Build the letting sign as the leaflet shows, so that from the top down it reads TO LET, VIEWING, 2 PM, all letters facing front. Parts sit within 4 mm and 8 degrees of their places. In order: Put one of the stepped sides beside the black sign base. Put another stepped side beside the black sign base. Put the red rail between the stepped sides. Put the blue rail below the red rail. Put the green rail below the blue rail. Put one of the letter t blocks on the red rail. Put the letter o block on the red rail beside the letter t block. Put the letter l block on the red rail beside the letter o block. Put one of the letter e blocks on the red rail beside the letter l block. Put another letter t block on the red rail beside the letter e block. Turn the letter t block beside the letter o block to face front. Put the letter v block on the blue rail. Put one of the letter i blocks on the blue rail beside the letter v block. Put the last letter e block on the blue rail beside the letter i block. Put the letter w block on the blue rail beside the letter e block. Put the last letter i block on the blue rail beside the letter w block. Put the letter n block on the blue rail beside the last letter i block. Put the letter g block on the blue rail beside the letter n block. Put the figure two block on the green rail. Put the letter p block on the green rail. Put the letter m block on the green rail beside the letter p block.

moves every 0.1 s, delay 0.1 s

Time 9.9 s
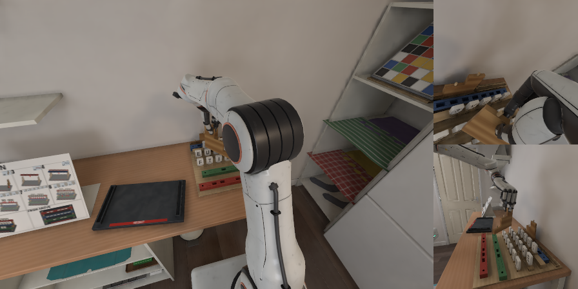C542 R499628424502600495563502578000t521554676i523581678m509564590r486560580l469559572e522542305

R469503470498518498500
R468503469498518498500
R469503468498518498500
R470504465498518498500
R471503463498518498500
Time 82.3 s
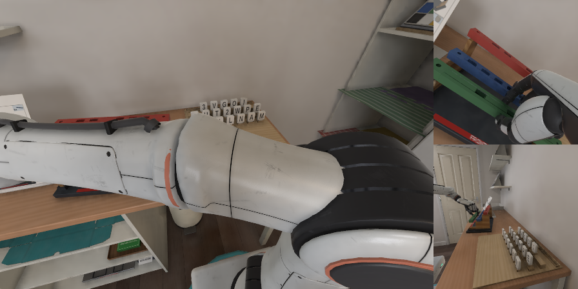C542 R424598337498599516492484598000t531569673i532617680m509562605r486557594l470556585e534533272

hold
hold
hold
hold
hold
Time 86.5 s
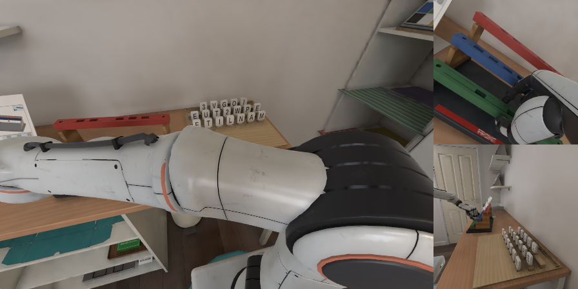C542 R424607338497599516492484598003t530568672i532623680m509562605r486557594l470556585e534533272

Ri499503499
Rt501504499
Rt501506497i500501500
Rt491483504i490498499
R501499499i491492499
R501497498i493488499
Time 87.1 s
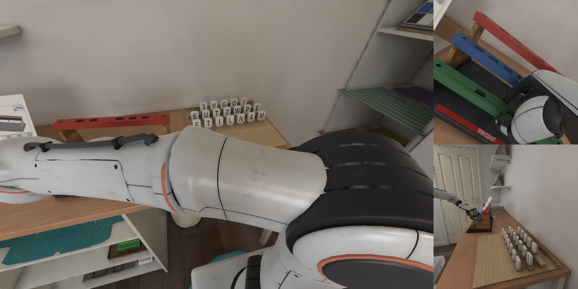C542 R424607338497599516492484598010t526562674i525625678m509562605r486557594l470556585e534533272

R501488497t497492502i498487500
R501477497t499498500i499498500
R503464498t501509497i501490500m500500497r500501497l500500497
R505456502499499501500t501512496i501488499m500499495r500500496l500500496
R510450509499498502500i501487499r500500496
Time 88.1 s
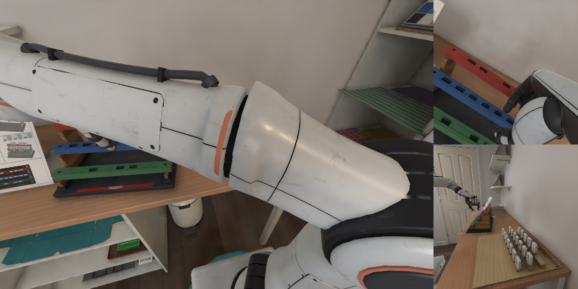C542 R435575350493599513488486598012t521548677i521601678m509561605r486557593l469555584e543533268

R534489542500498503500t500502499
R535491541501498503500t501513496i501488496m500500497r500500498l501501498
R536494541501498502500t500499500i500497500m499500500r500500501l501500500
R537496540501499502500t501500500i500496499r500500501
R538500540500499503500t500504498i501492498m500500498r500501498l500500498
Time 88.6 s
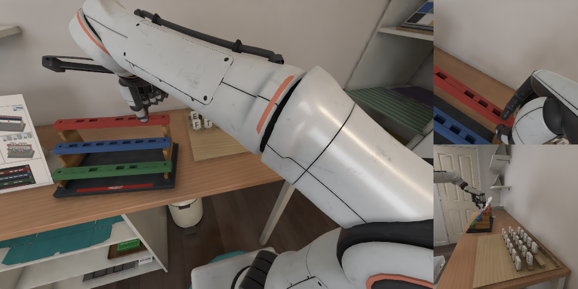C542 R453570372488599511484487598001t522552675i522587677m509561604r486557593l470555584e544534264

R538503538500499503500t500496501i500500501m500500501r499500500l500500501
R538505539501499502500t499500500i500500501m500500501l500500501
R538507539501498502500t500504499i501496499m499500498r500500498l500501498
R537511539500498502500t500496501i500501500m499501501r500500501l500500501
R537513539500499502500
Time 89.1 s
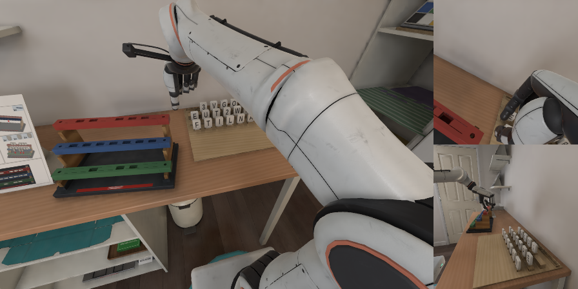C542 R472572393483598509480488597000t522554675i523581676m508561603r486557592l469556583e539533266

R535515539500499502500l501500502
R534517538500499502500
R532525535500499502500
R528530531501499502500
R522538523501499501500
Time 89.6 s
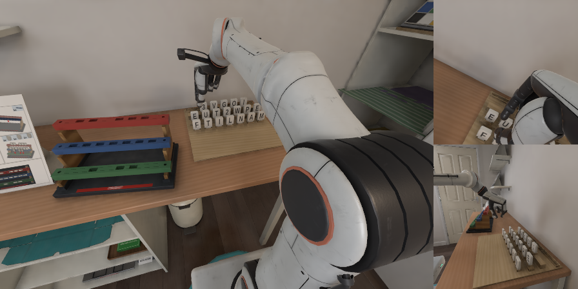C542 R490582413479598506477489597006t521547677i523586678m508562606r486557594l470556585e535534279

R515541516500499501500
R508538508500500501500i501500500
R504529503
R501515499
hold
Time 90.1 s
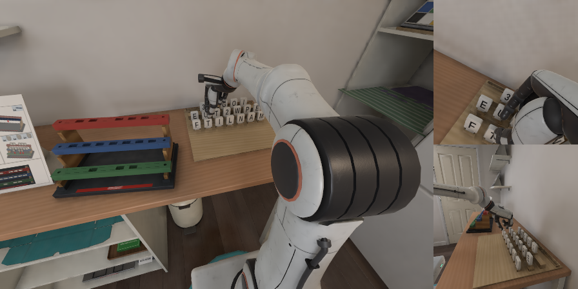C542 R496600420477597506476489596006t521547677i524586678m508562606r486557594l470556585e535534284

hold
hold
hold
hold
R499500498
hold
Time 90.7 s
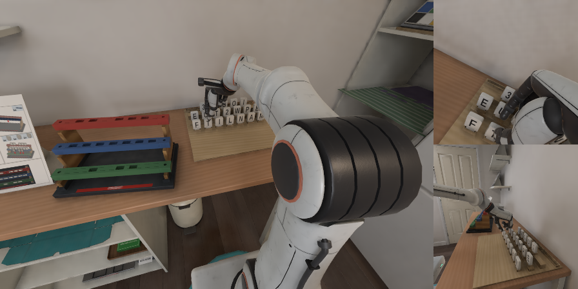C542 R496601420477597506476488596006t521547677i524586678m508562606r486557594l470556585e535534283

R500499499
hold
Ri499500500
R501506500500499501500t500505500i499497500
R501516500
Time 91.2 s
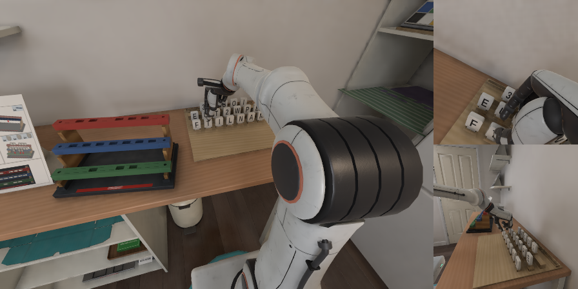C542 R495601420477597506475488596005t521547677i523585678m508562606r486557594l470556585e535534283

R500520500t500505500i500496500
R500515500t500505500i501496500
R501508500t500501500i500501500
R501503499t500504499i500497499m501499498r500500498l500500499
Rt500505498i500495498m501499495r500500496l500500496
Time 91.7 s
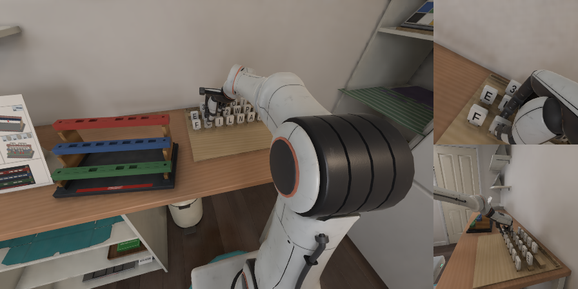C542 R495608420476597506475488596000t522552677i523583678m508562606r486557594l470556585e535534285

Rr500500496l501500496
Rt500506498i500494498m500500495r500500496l501501496
Rm500500495r500500496l501501496
Rr500501496
Rm500500496r500501496l500501497
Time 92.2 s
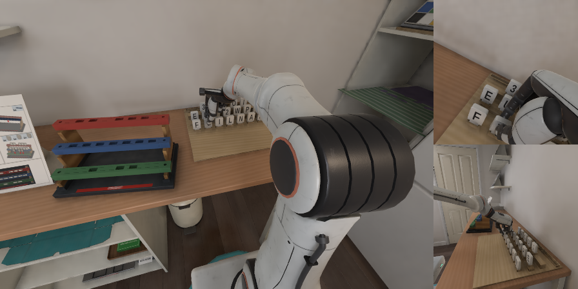C542 R495608420476597506475488596000t521553676i523582678m509562598r486557587l470557578e535534284

R500493500m500500496r500501496l500501497
R500483500
R499470499m500501496r500501497l500501498
R498459498
R494450496500501500500r499502499
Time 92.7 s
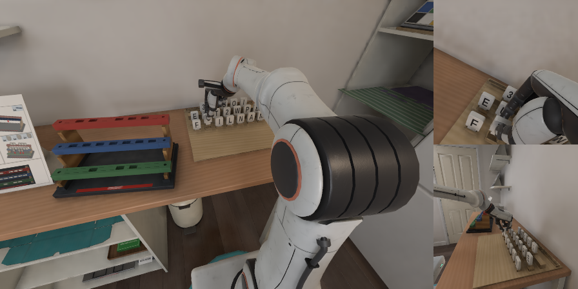C542 R495597420476597506475488596000t521553676i523582678m509563592r486558582l469559574e535534283

R487447493
R478453488500501500500
R468460484500502500500
R459470480500502500500
R454482477500501500500
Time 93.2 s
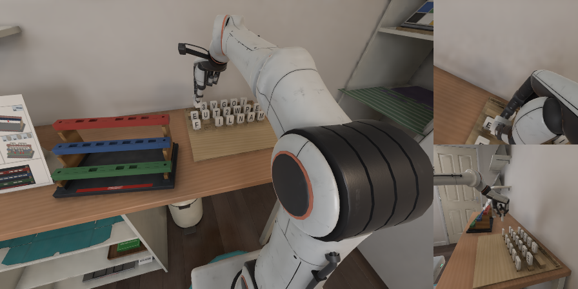C542 R481574413477597507479488597000t521553676i523582678m509563592r485560582l469559574e534534279

R452489476500501500500
R451491476500501501500
R450490476500501501500
R452490476500501501500
R451489475499501501500
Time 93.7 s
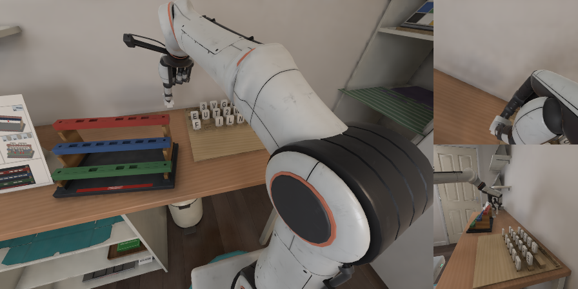C542 R457569402477597508482487597000t521553676i523582678m509563592r485560582l469559574e533534277

R451488475499502501500
R452489477
R452489476500501500500
R451489476500501500500
R451489476500501501500
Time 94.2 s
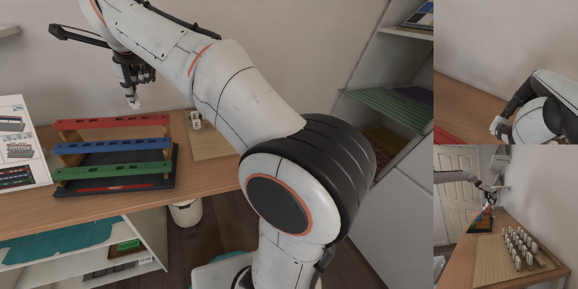C542 R428563387477597509486487598000t521553676i523582678m509563592r485560582l469559574e525535282

R451489476499501501500
R451490476499501501500
R453492477500501501500
R455495477500501500500
R462502481
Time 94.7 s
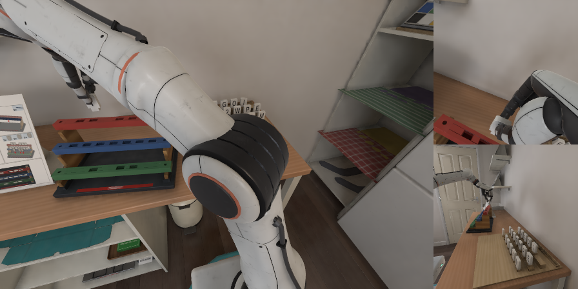C542 R401558375478597510489488599000t521553676i523582678m509563592r485560582l469559574e507540288

R475511488499500501500
R488512494
hold
R501500499
hold
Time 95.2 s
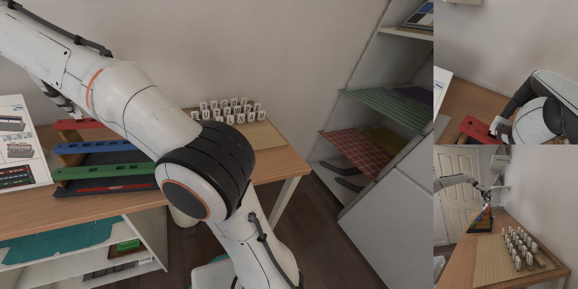C542 R394562371477597509489488599000t521553676i523582678m509563592r485560582l469559574e503542289

hold
hold
R502499500
R503499500
R503499500
hold
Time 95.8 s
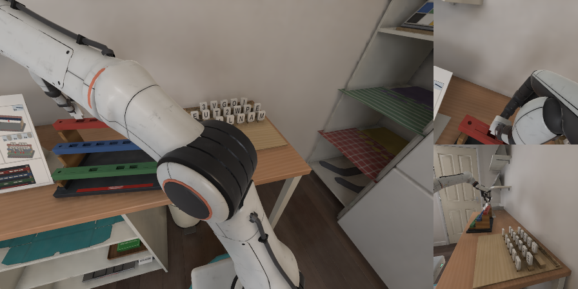C542 R394563371477597509489488599000t521553676i523582678m509563592r485560582l469559574e504541288

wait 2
R500500500500501500500
R499503500499503500500
R499505500499503500500
R499505501499502500500
R500503501499502500500
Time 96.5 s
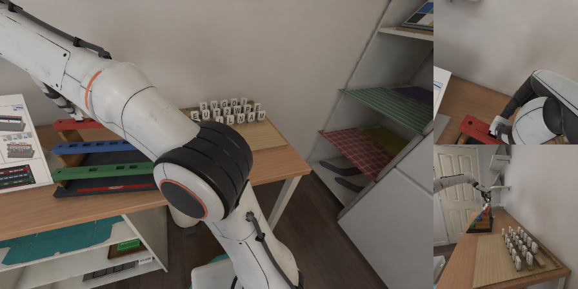C542 R393565372477597508492490599000t521553676i523582678m509563592r485560582l469559574e502542289

R500504500
R500505499
R501498500
hold
hold
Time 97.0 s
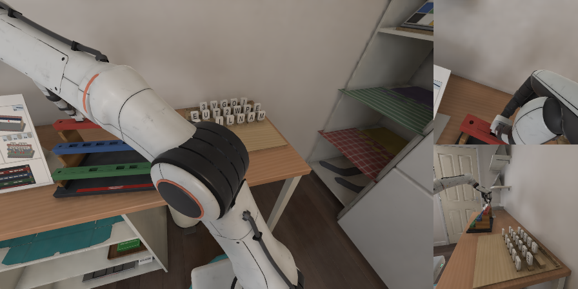C542 R393565372477597508494490599000t521553676i523582678m509563592r485560582l469559574e501543290

Rt502506499i501495499r500501499
hold
hold
R501500499499500500500
R501501498
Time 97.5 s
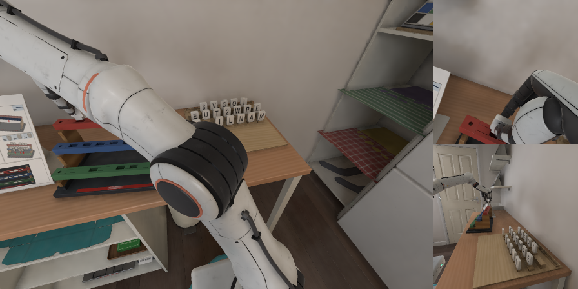C542 R393565372477597508494491599000t522553677i523582678m509563592r486560581l469559574e501543290

R501503498499500500500
R501503498
R502505499
R501507500
R501506500
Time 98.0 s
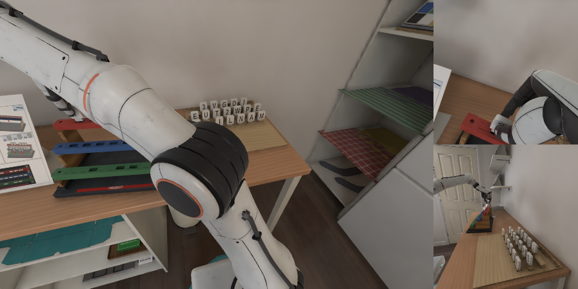C542 R393567371477597506494492599000t522553677i523582678m509563592r486560581l469559574e501543289

R501505500
R502504500
hold
R501500499
hold
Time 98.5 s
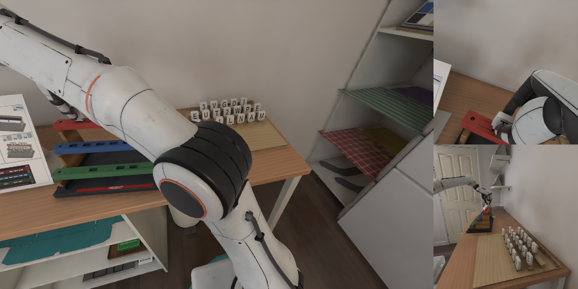C542 R393569371478597507494492599000t522553677i523582678m509563592r486560581l469559574e502542289

R501500499t500505498
hold
Rt499504499i500496499
R501499500t500501500i500499500
Rt500499500i500501500
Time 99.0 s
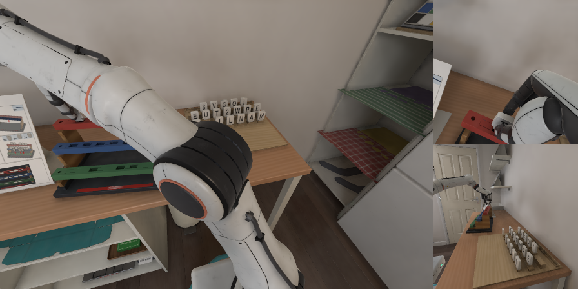C542 R393570371478597507494492599000t522552677i523582678m509563592r486560581l469559574e502542289

Ri500502500
Rt501498500i500502500
Rt500498500i499503500
R502496499t500497500i499503500
R502486498t500496500m500500503r500499502l501498503
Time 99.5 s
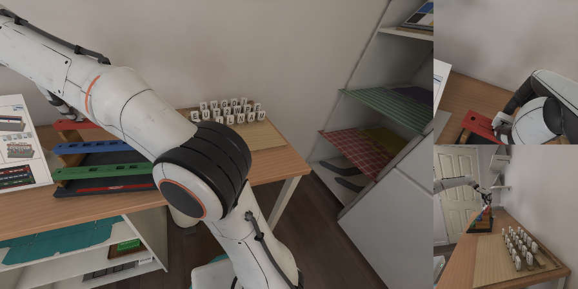C542 R393570371478597506494492600003t522550677i523585678m509563592r486560581l469559574e502542289

R505478500t500497500i500501500m500501506r500500505l501498505
R516478508500499499500t499499500m500501506r500500506l500499505
R530484517t499500500m500499510r500499505l500500505
R540493524500499499500m500497506r500499503l500500504
R544502526501498499500m500498506r500500503
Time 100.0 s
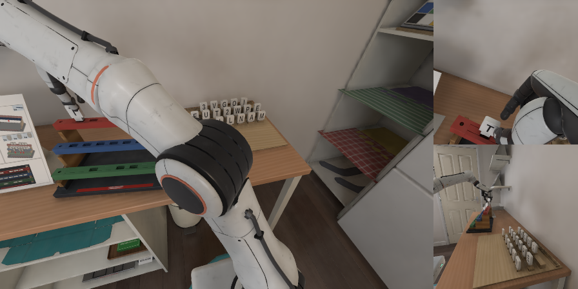C542 R402561376479597506493492599006t521547677i522587678m509563601r486559588l469557581e507541290

R545507528501498498500r500500503l501500502
R546508528501499498500l501499502
R546509528501499498500r500499502
R546509528501499498500r500499502
R545509528501499498500
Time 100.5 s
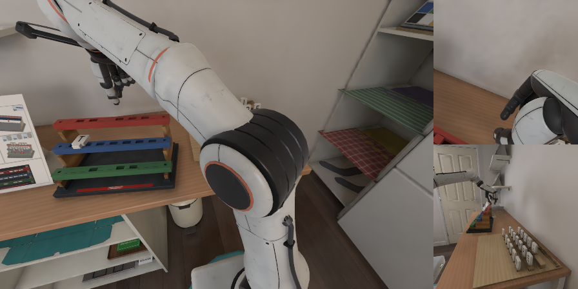C542 R426566392482598507489491599006t521547677i522587678m509561605r486558592l470556584e520537288

R544509527501499498500r500499502
R544508527501499498500r500499501
R546509528501499497500
R545509527501499497500
R545509527502499497500
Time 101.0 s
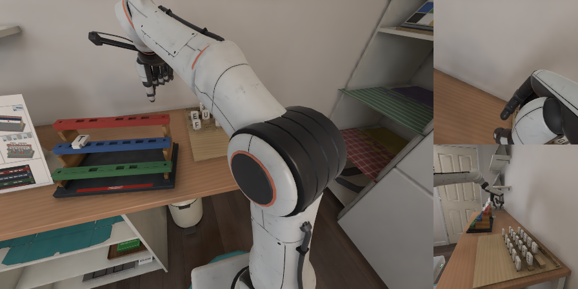C542 R449571407486599507486491599006t521547677i522587678m509561605r486557594l470556584e526536288

R546508528502499498500
R545509528501499498500
R545509528501499498500
R544509527502499498500
R546509528502499497500
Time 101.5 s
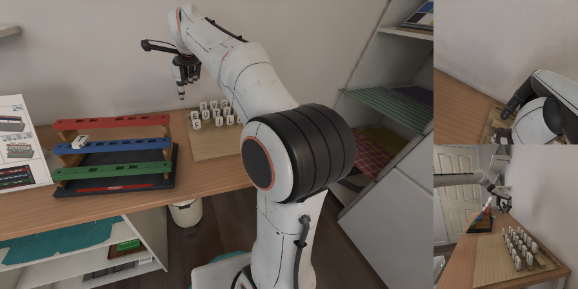C542 R471576421489599507482491598006t521547677i522587678m509561605r486557594l470556584e528536291

R545510528502499497500
R545510528502498498500
R544510527501498498500
R544509527501499498500
R544509527502500498500
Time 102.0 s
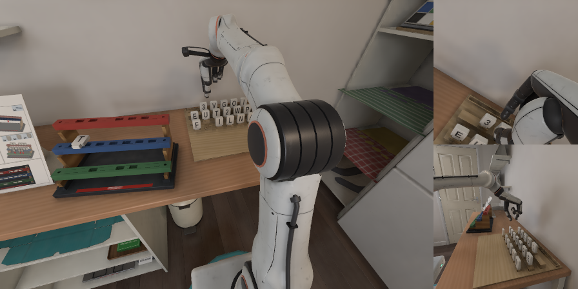C542 R497582439493599509478490597006t521547677i522587678m509561605r486557594l470556584e532539302

R545510527502499498500
R545511527502499498500
R543513526501499498500
R537514522
R527516516502500499500
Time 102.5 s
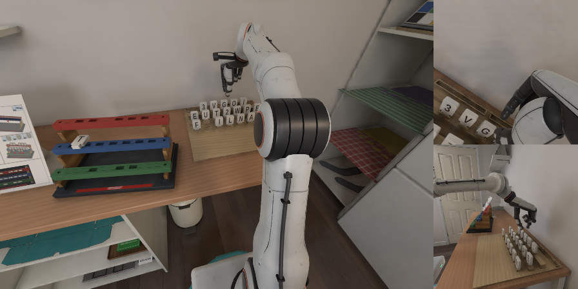C542 R521589454496599510475489596006t521547677i522587678m509561605r486557594l470556584e537545315

R517515510502500499500
R508508504
hold
hold
hold
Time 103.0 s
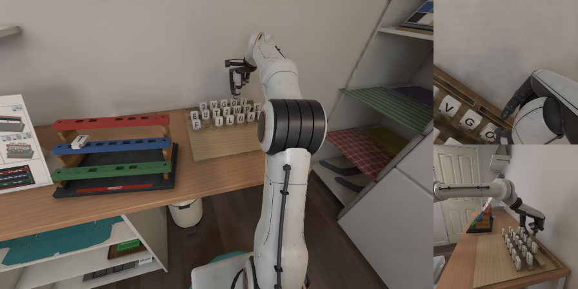C542 R527594458496599512475488596006t521547677i522587678m509561605r486557594l470556584e538546317

hold
R500499499
R499499499
R498499498
hold
hold
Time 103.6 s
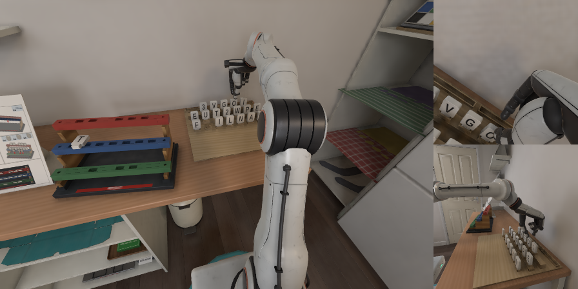C542 R526594458497599512475488596006t521547677i522587678m509561605r486557594l470556584e538546317

hold
R502511498t500504500i500497500
R503522498t500506500i500495500
R503521498i500495500
R501512498t500505500i500495500
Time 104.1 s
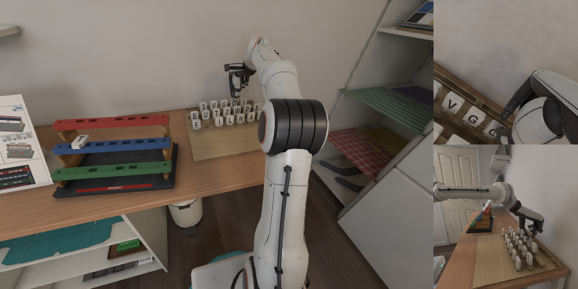C542 R527600457497599512475488596000t521551677i522583678m509561605r486557594l470556584e538546316

Rt500502499i500498499
R500501499t500505498i501495498m500500498r500500498l501500499
Rt501506498i501494498m500499495r500500496l501500496
Rt501507498i501494498r500500496
Rm500500495r500500496l501501496
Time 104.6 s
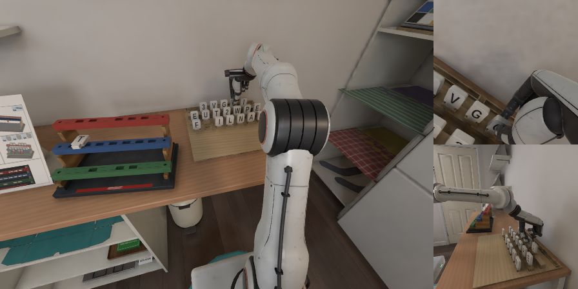C542 R527602457497599512475488596000t521552677i523582678m509561602r486557591l470556582e538545316

Rm500500495r500500496l501501496
Rr500500496
R500497499m500500496r500501496l500501497
R500489499m500500496r500501496l500501497
R499478499
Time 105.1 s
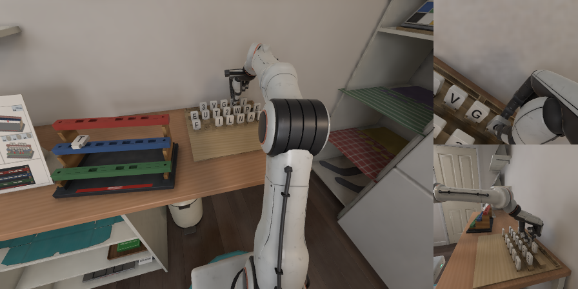C542 R527602457497599512475488596000t521552676i523581678m510561595r486557585l470557576e538546316

R498463498501501498500m500501497r499502498l500501498
R494454496501501496500
R488449491501502495500
R481452487501502495500m500501499r500502499
R471457480501502495500
